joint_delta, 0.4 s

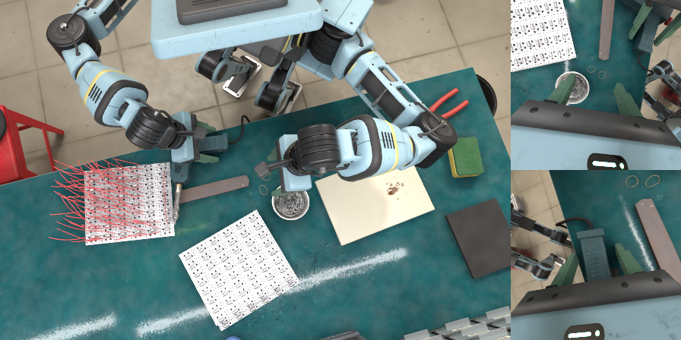R joints 139 8 -82 83 -59 77 -51, 488 115 19, -34 46 -82, 80 60 0, 68. L joints 152 67 -72 112 112 -100 -1, 497 299 124, 20 -27 -94, -80 -59 0, 71. Torso joints 126. Camera 688 361 1050, -19 -11 -98, -50 86 0

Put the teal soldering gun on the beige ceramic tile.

R510507510492510518495500 L500500500500500500500500
